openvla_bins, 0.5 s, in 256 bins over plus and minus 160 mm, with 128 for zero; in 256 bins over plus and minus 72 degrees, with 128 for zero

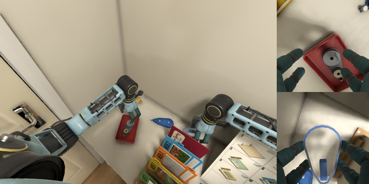R 277 194 614, 0 66 75, -26 73 -64, 53, tips 19 -35 130, 19 34 132, -19 29 131, -19 -28 131. L -47 119 702, -1 66 75, 67 56 -48, 65, tips 18 40 131, 19 -41 131, -19 -40 131, -19 40 131. Base. Camera 676, 0 -66 -75

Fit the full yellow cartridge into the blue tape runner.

128 128 128 128 128 128 87 128 128 128 128 128 128 128 128 128 128 128 128 141 74 190 127 178 184 148 128 128 128 128 128 128 128 128 128 128 128 128 128 128 128
